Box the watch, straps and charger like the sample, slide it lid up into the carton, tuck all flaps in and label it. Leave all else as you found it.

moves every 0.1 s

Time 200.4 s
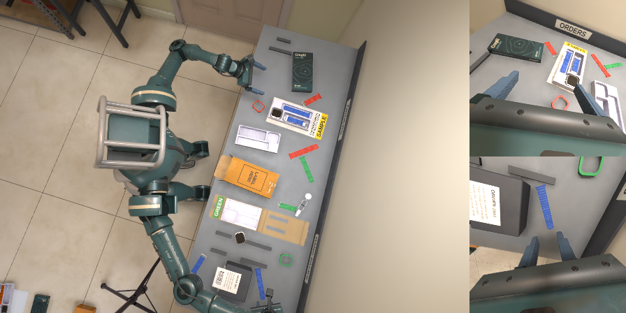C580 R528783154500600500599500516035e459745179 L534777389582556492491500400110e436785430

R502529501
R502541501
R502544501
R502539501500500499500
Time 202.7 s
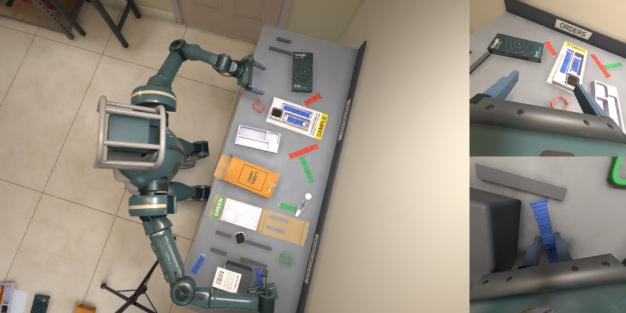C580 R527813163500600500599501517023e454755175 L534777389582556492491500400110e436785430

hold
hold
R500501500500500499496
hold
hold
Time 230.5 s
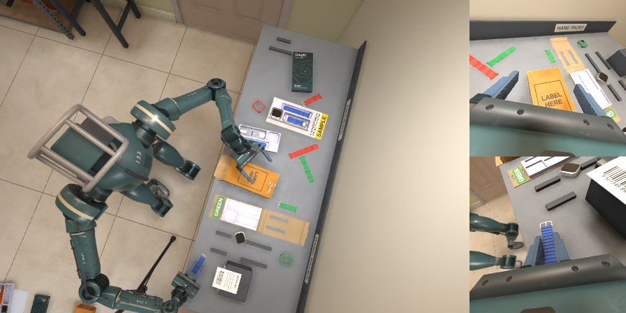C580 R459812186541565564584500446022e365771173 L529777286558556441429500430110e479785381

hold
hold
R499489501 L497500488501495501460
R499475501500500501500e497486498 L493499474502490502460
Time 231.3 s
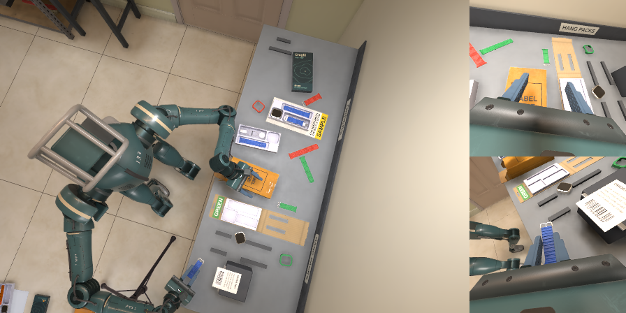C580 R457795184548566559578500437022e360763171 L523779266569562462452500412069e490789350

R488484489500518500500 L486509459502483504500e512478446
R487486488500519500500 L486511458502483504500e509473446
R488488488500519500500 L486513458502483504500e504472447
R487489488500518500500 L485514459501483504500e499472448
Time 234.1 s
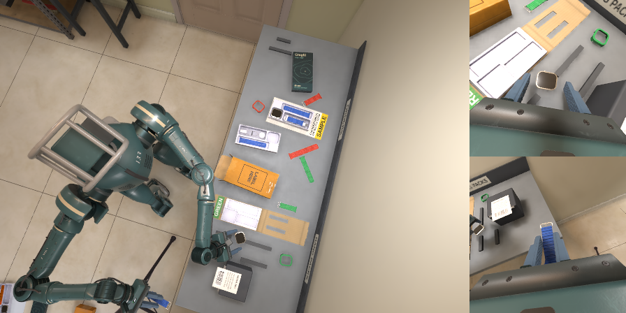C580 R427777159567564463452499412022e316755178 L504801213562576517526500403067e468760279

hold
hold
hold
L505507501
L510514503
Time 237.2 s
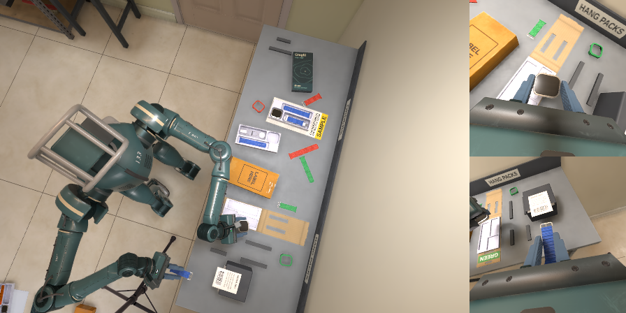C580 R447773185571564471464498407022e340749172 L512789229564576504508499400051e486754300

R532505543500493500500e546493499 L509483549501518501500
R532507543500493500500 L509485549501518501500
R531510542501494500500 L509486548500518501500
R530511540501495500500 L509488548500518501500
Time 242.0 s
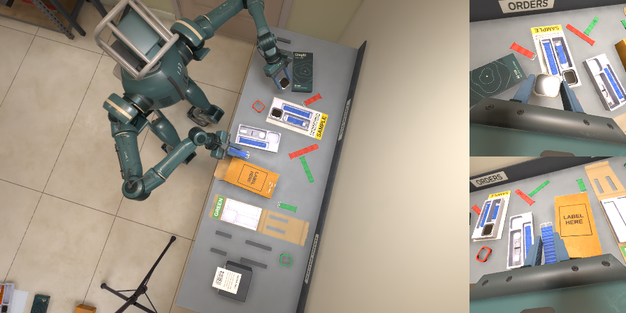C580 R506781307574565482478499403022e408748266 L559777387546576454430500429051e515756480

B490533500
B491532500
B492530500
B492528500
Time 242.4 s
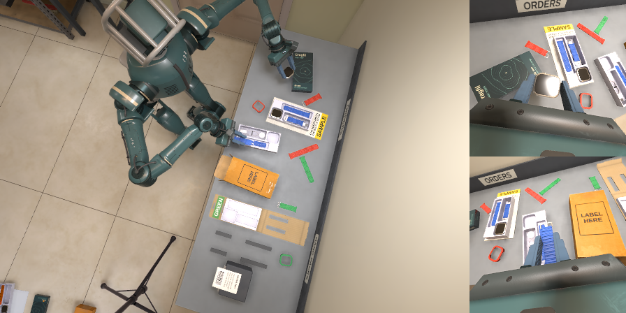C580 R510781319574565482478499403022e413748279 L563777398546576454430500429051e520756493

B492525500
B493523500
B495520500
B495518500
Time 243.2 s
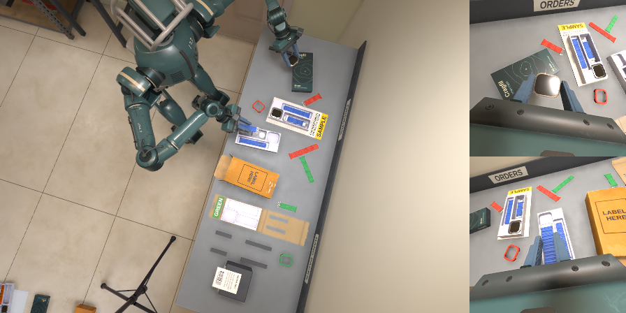C580 R516781334574565482478499403022e419748294 L569777414546576454430500429051e526756508

B499504500
hold
hold
R501510501
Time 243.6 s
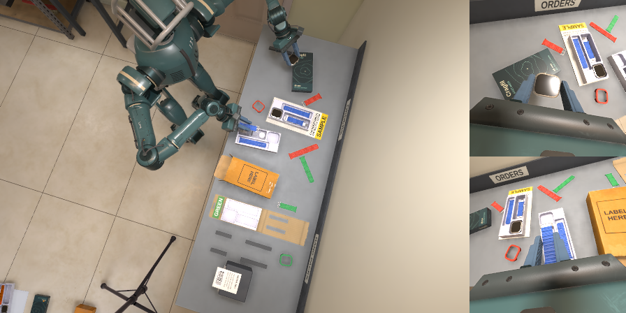C580 R516781335574565482478499403022e420748295 L569777414546576454430500429051e526756509

R502520502
R502529503
R502531503
R502528503
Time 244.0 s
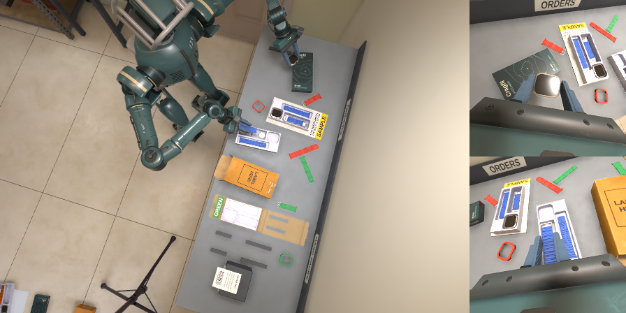C580 R517791336574565483478499402022e421754295 L569777414546576454430500429051e526756509

R502521502
R501511501
hold
hold
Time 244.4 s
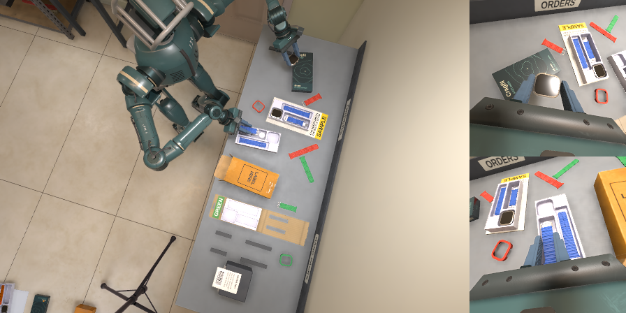C580 R518797337574565483478499402022e422758295 L569777414546576454430500429051e526756509

hold
R500500500
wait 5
R500499499
hold
hold
hold
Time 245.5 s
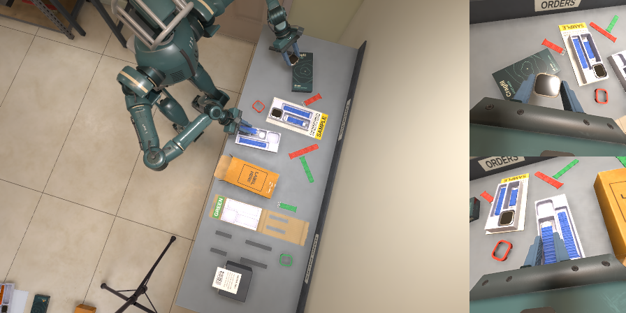C580 R518797336574565483478499402022e422758295 L569777414546576454430500429051e526756509

R506505499499500500500e504498501
R512511498
R511514498499499499500
R507514499
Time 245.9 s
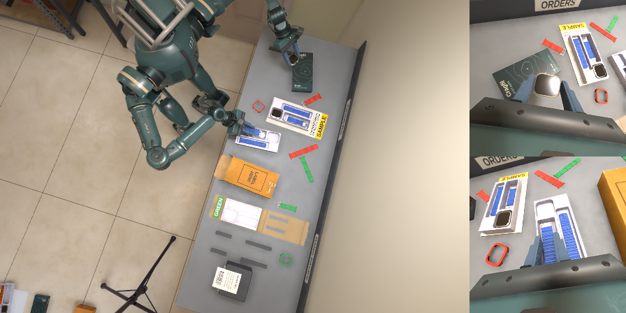C580 R522801336575564482479498402022e424759296 L569777414546576454430500429051e526756509

R503513499
R501512500
R500512500
R500512500500500500510
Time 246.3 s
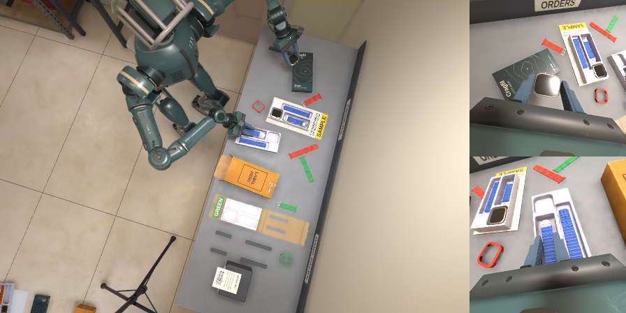C580 R522806336575564483479498402022e425762296 L569777414546576454430500429051e526756509

R500507500499500500503
R499503500
hold
R500500500
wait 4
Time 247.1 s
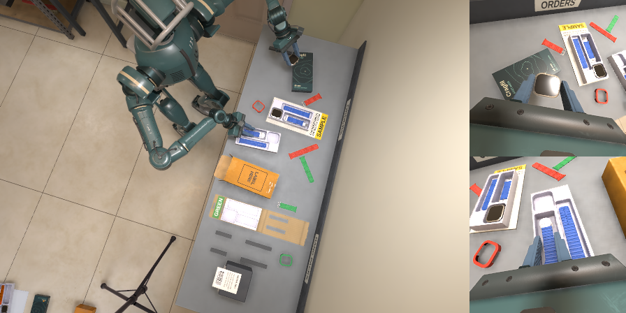C580 R522808336575564482479497402025e425763296 L569777414546576454430500429051e526756509

R500490500 L496499483500506500500
R500480500 L491498466500512500500
R500470499 L488499452500516500500
R497466497501501500500 L487502447500518500500
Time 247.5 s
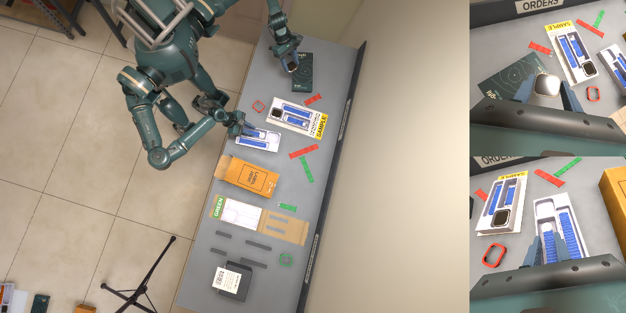C580 R522800335575564482479497402025e425760296 L566777402539576448420500440051e532755501

R489464487500502499500e484476495 L486505445500520500500
R480466474500504499500 L485508445500520500500
R473471464500505498500 L485510445499520500500e516501459
R470476459499505498500 L484512445499519500500e513501458
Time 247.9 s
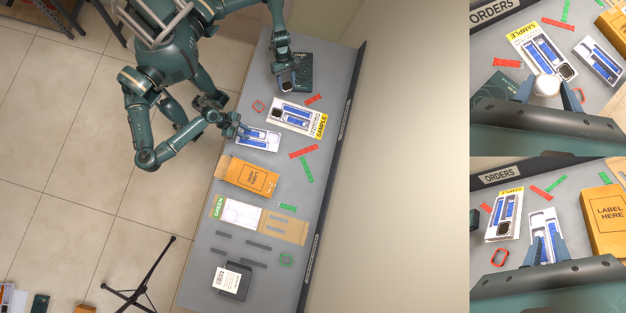C580 R516787328575563479475498403025e413752293 L561779382525577441408500462051e540756484

R468482457499506498500 L485513447500519500500
R467483456499506498500e450498497 L485515447500519500500
R467484456499506498500 L486516447500519500500
R466488456499506498500 L486518449499519500500
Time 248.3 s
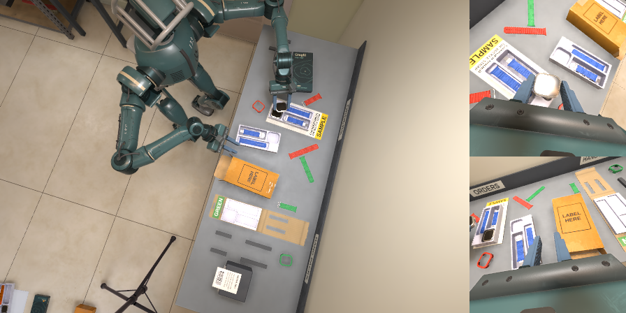C580 R501779308575560471466497406025e392751291 L554786356505577436400500492051e544758464

R466491456499506498500 L486521450500518500500
R466492455499507498500 L487522453500517500500
R466494456499507498500 L489520461500514500500
R466497456499506498500 L492517471499511500500
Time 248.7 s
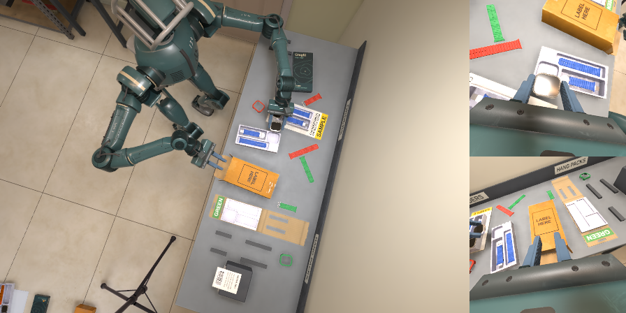C580 R486775289574557463457498410025e373754295 L549795336489577437401499517051e542763444

R471500463499505498500 L495509484499506500500
R478502472499504498500
R488502484 L501500500
hold
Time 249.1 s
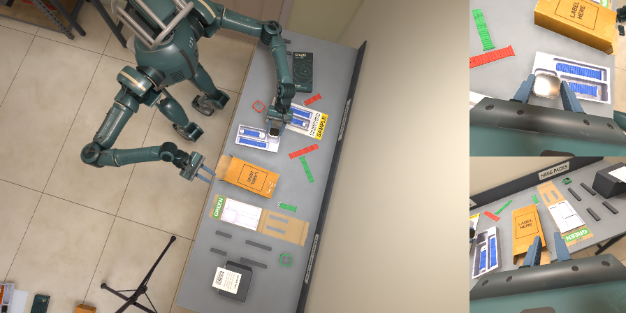C580 R477776277573555459452498412025e362756299 L548797332485576437403500522051e541765439

hold
hold
R500500501500501500500
hold
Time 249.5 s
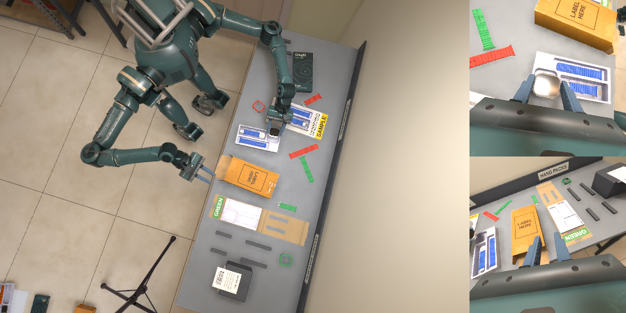C580 R477776277573555459452498412025e362756299 L548797332485576437403500522051e541765439

R501500500
hold
L500500499
L500502493500502500500
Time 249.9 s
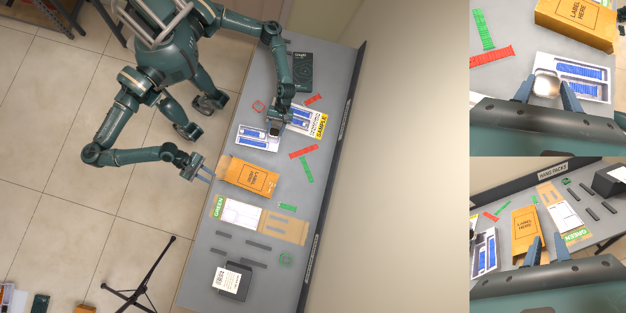C580 R477776277573555458451498413025e363756299 L548797332485576437402500522051e541765439

L499506488499503500500
L499509489
L499511494499501500500
L500511498
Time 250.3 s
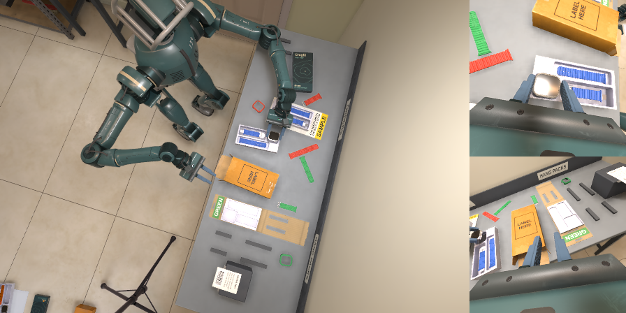C580 R477776277573555458451498413025e363756299 L547801328483575436403500525051e540767435

L500511499500501501510
L500506500500500501509
L500503500500500500500
hold
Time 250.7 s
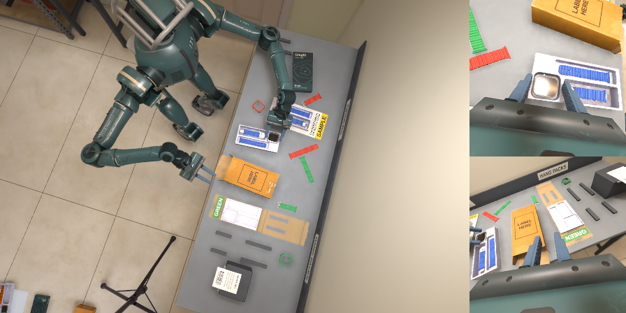C580 R477776277573555458451498413025e363756299 L548804328483575436403499526060e539769435

hold
hold
L500490500
L501478501
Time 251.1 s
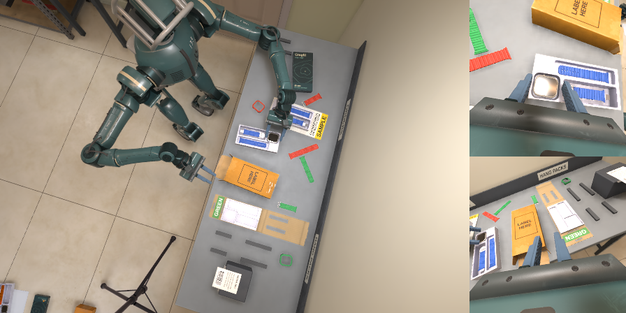C580 R477776277573555458451498413025e363756299 L548801328483575436403500526060e539768435

L503468508500499500500
L508466517499499500540
L515474531498498501540
L519484542498497501540
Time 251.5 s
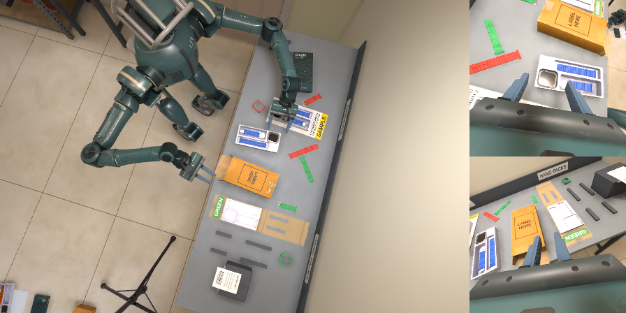C580 R477776277573555458452498413025e363756299 L552789338484574435403500523077e542763442

L521493548498497501537
L522495549498497501500
L522498549498497501500
L522499549497497501500
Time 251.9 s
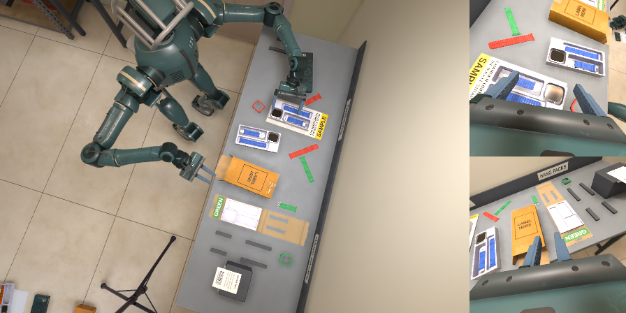C580 R477776277573555458452498413025e363756299 L561787359487572431402500519110e544764462

L522501549497497501500
L521501548498497501500
L521502549498497501500
L522503549497498501500
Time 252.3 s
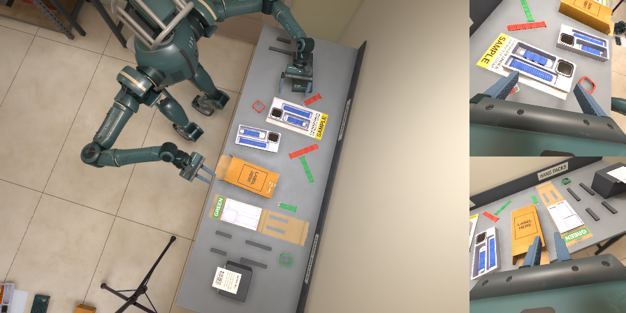C580 R477776277573555458452498413025e363756299 L569787377489569429401499515110e541766480

L522505549497498501500
L522506549498497501500
L522507549498497500500
L521509548498497500500
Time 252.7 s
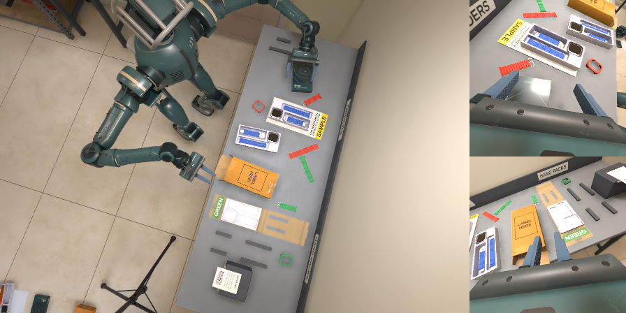C580 R477776277573555458452498413025e363756299 L580790400492566425401500510110e535767494

L522511548498497501500
L520512545498497501500
L518512539498497500500
L513510530498498500500
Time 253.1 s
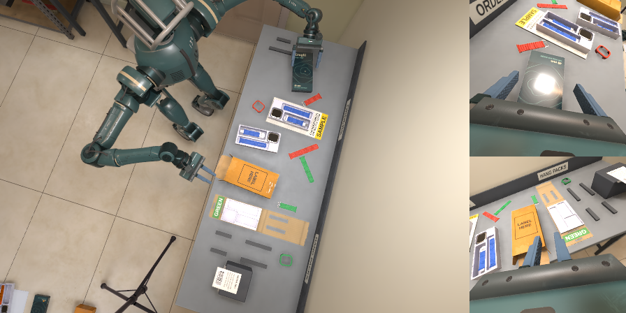C580 R477776277573555458452498413025e363756299 L587794416495564423400499506110e530766503

L507506516
hold
L500500500
hold
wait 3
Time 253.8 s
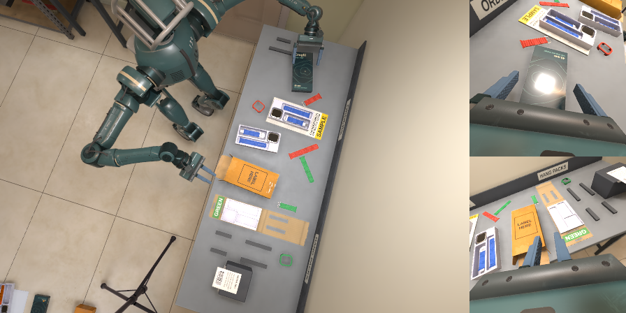C580 R477776277573555458451498413025e363756299 L589796421495563422400499506110e529766504

L498511494
L497521489500499499500e502501498
L497523491
L499517497500500500496
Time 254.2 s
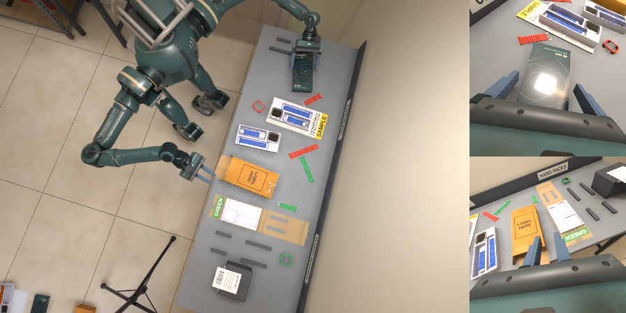C580 R477776277573555458451498413025e363756299 L588802418496563422400500505110e530767504

L499515500
L500514500500500500496
L500509500500500500496
hold
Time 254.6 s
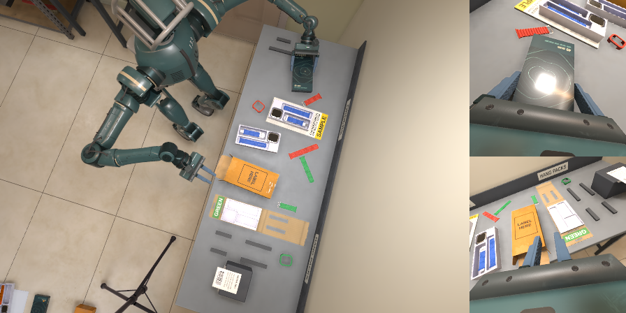C580 R477776277573555458451498413025e363756299 L588807418496563422400500505102e530768504

L500501500500500500496
hold
L500500500500500500496
hold
L500498500500500500496
L500488500500500500505
